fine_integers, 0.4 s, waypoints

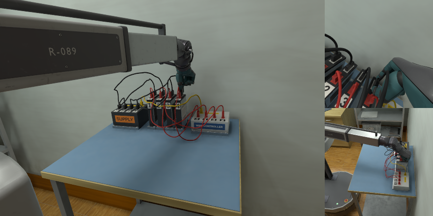R 863 -97 168, 1 11 -99, 100 -1 1, 4, tips 15 31 122, 16 65 123, 7 34 78, -8 29 70, -18 31 62. Base. Camera 3 -329 386, 88 35 -31, 34 -94 -9
86337,-9725,16839,-21828,-21627,-1330,377,1461,3079,12212,1569,6535,12269,684,3376,7827,-826,2874,6998,-1761,3067,6243,0,0,0

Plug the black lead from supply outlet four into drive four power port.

86337,-9725,18239,-22332,-22162,-277,1312,1461,2479,12112,1475,6878,12262,612,3661,8687,-814,3086,7652,-1733,3187,6766,21,1,1
